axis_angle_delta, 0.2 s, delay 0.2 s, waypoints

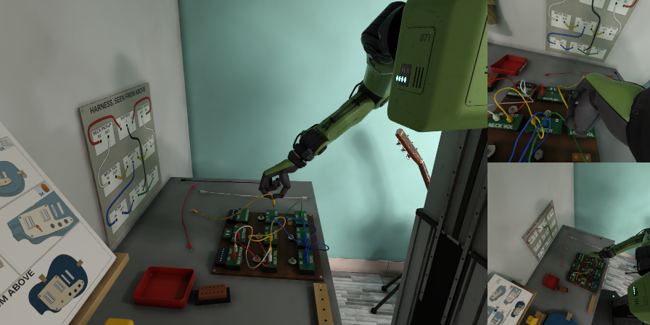R 300 -315 926, 17 30 -94, 86 -51 0, 0, tips 15 40 106, 19 52 109, 7 45 62, -10 43 55. Base. Camera 522 524 1412, -14 -91 -38, -99 16 -2

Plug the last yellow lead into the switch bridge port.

position: 0.7 1.2 -1.9; rotation: 0.83 -0.49 -0.25 15.3; gripper: 0.0; thumb: 0.4 1.0 -0.5; index: 0.3 -1.0 -0.7; middle: 0.0 0.0 0.1; ring: 0.0 0.0 0.0
base: 0.0 0.0 0.0
